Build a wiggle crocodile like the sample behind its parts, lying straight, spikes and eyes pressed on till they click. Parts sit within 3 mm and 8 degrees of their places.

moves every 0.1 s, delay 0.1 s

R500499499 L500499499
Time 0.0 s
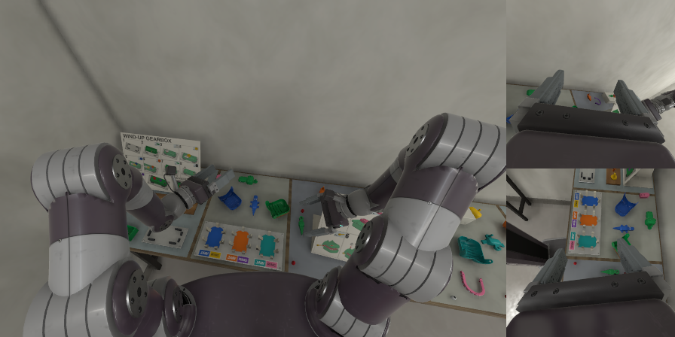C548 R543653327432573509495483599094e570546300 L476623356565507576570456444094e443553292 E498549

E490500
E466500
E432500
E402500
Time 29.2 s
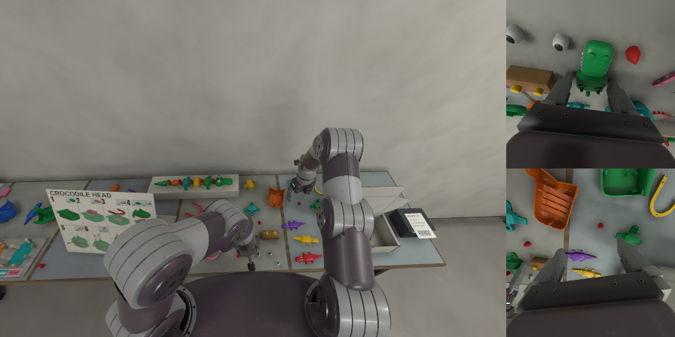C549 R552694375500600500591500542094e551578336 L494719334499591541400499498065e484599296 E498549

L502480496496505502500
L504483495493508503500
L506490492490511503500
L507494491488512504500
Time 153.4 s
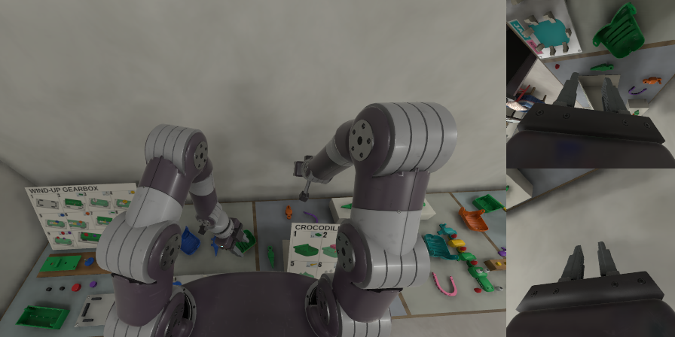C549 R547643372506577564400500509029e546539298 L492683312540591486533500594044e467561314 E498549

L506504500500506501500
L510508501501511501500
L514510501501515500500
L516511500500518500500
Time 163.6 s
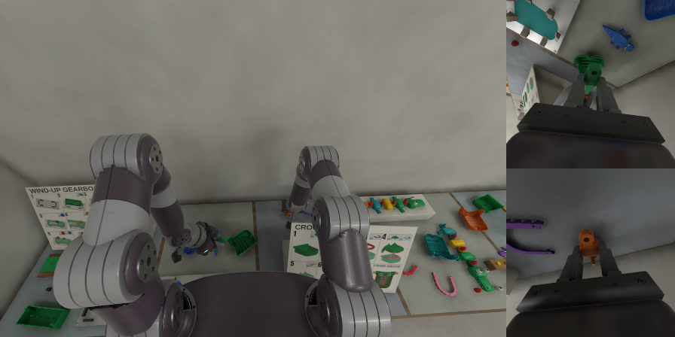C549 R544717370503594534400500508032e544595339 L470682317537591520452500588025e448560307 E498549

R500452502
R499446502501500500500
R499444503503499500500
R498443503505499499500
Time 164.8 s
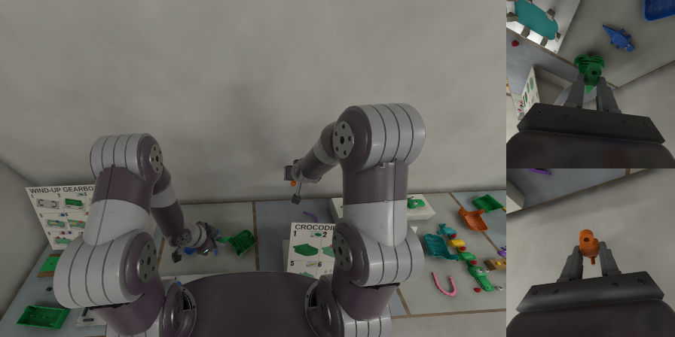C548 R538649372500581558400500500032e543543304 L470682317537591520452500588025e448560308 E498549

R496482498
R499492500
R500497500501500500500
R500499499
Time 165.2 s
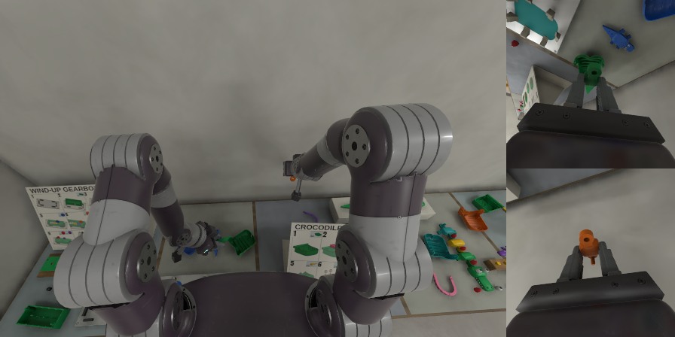C548 R536642371499579561400500498032e543539296 L470682318537591520452500588025e448560308 E498549

hold
hold
B497498500
B490493501
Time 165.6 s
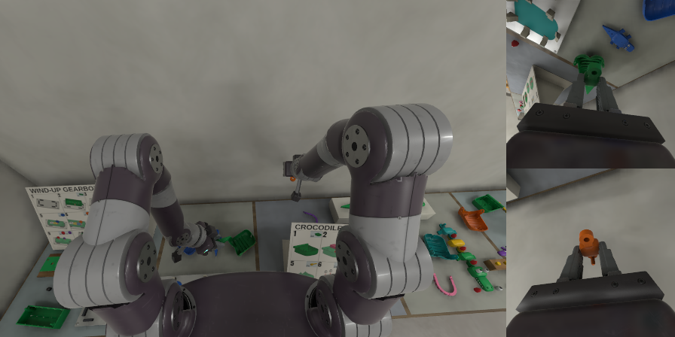C548 R536642371499579562400500499032e543539296 L470682317537591520452500588025e448560308 E498549

B480485501
B469478502
B460471502
B454467503
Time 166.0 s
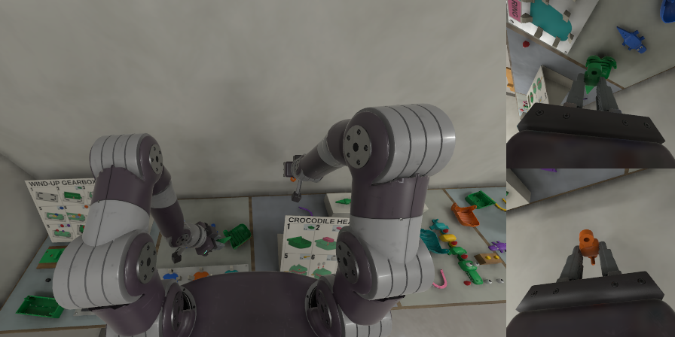C549 R537642370499579562400500499032e543539296 L471682316537591520452500588025e448560308 E498549

B451464503
L500500501 B450464503
B451465503
B455468503
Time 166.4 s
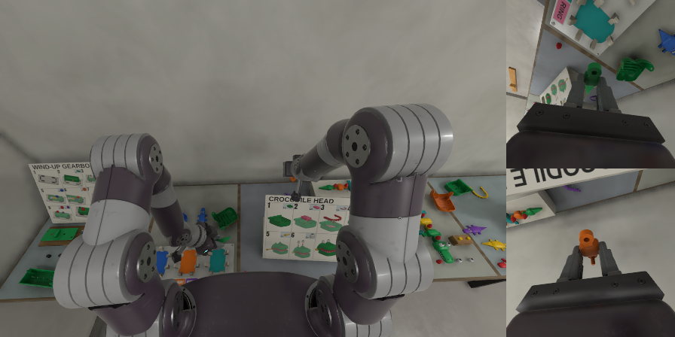C548 R536642371499579562400500499032e541539299 L470682318537591520452500588025e446560311 E498549

B462473502
B471479501
B481486501
B492494501
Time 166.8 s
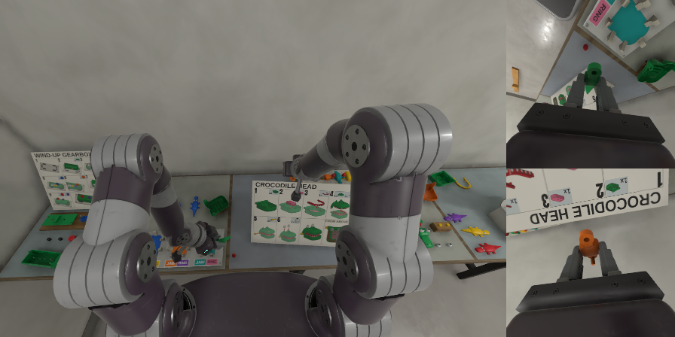C548 R536642372499578562400500499032e542539298 L470681318537591521452499588025e447560309 E498549

B499496500
B501491500
B500482500
B500474500
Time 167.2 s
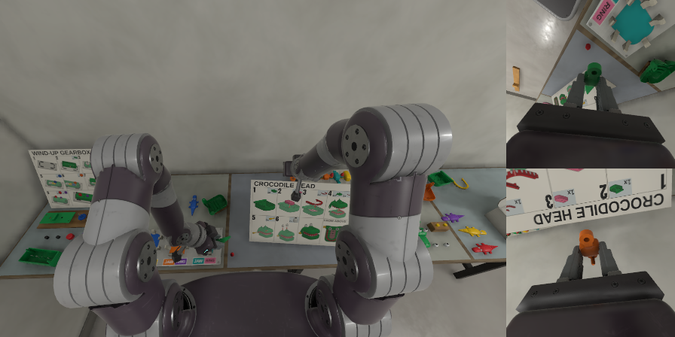C549 R537642371500579562400501499032e544539295 L471682317538590520452500588025e449560307 E498549

B500467500
B500460500
B500453500
B500448500
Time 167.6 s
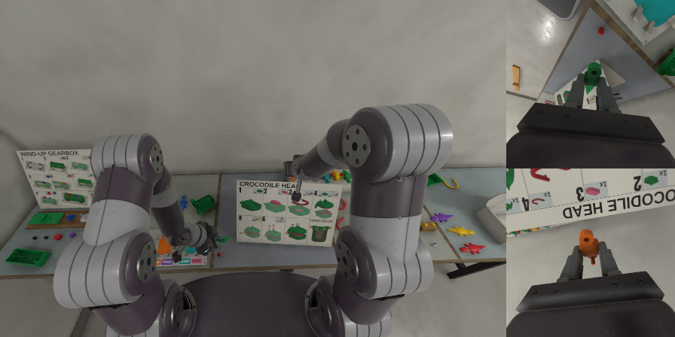C548 R537642371499579562400500499032e541539296 L471682318537591520452500588025e446560308 E498549

B500443500
B500439500
B500435500
B500432500
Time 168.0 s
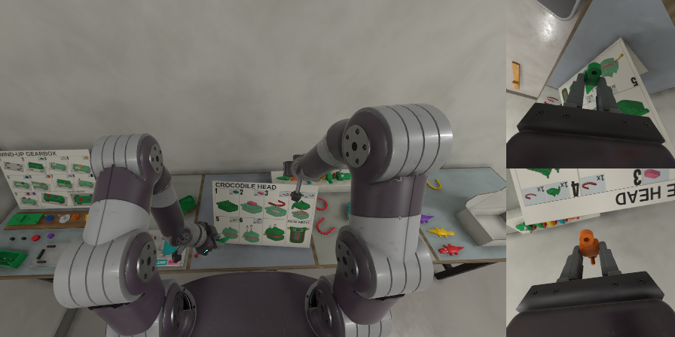C548 R537642371499579562400500499032e540539296 L471682317537591520452500588025e445560308 E498549

B500429500
B500428500
B500428500
B500429500
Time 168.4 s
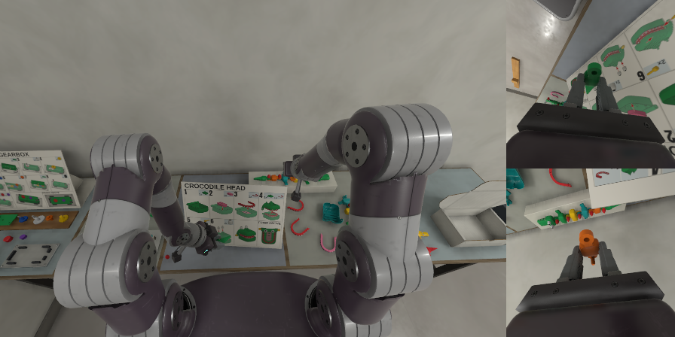C548 R536642371499579562400500499032e539539296 L470682318537591520452500588025e444560308 E498549

B500431500
B500433500
B500436500
B500439500
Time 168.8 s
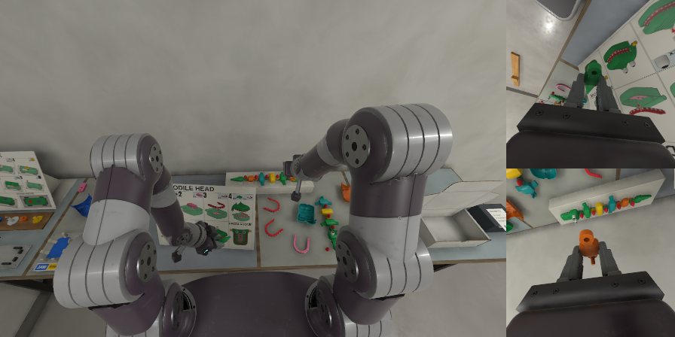C548 R536642371499579562400500499032e542539296 L470682317537591520452500588025e448560308 E498549

B500444500
B500450500
B500456500
B500462500
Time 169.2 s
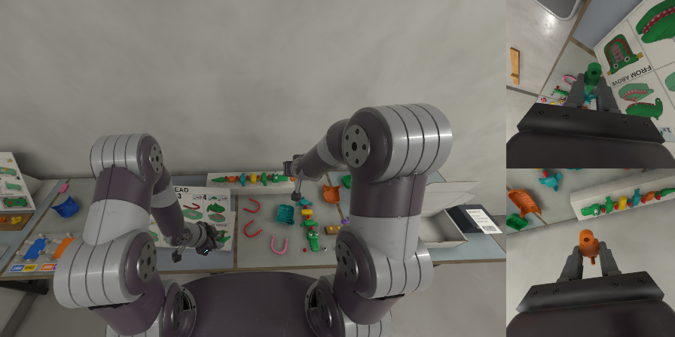C548 R536642371499579562400500499032e539539296 L470682317537591520452500588025e445560308 E498549

B500469500
B500477500
B500484500
B500492500
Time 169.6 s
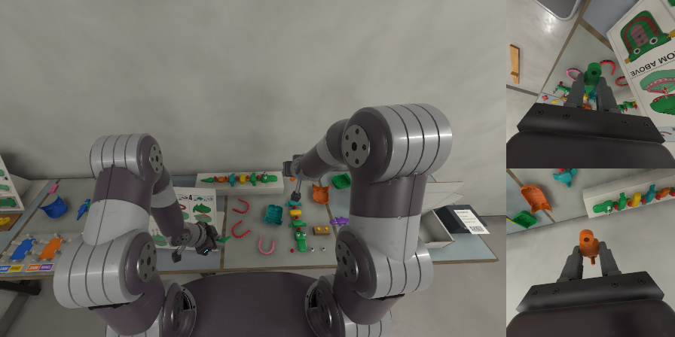C548 R536642371499579562400500499032e541539296 L470682317537591520452500588025e446560308 E498549

B502494500
B509486500
B517472500
B524461500
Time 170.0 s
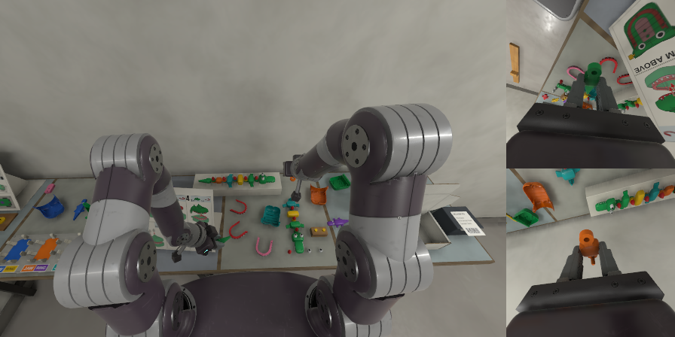C548 R537641372500578562400500499032e545539298 L471682318537590521452500588025e450560309 E498549

B527454500
B527454500
B524460500
B518471500
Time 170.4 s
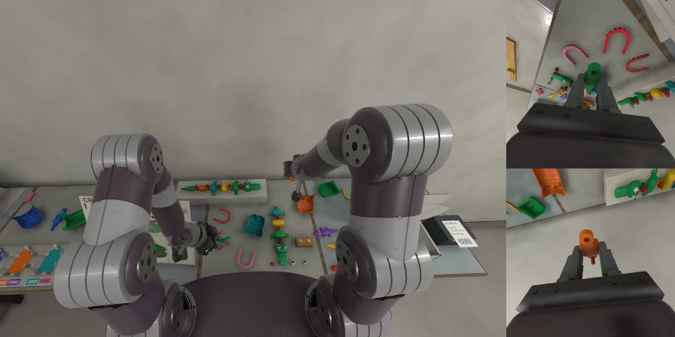C549 R536642371499579562400499499032e542539295 L470682317537591520452500588025e447560307 E498549

B509485500
hold
hold
hold
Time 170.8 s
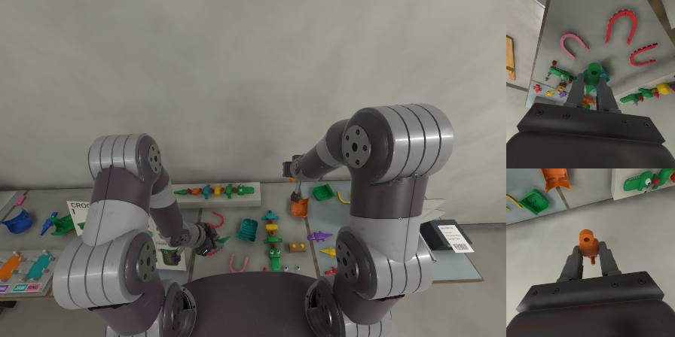C549 R536642371499579562400500498032e542539295 L470682317537591520452500588025e447560307 E498549

hold
hold
hold
hold
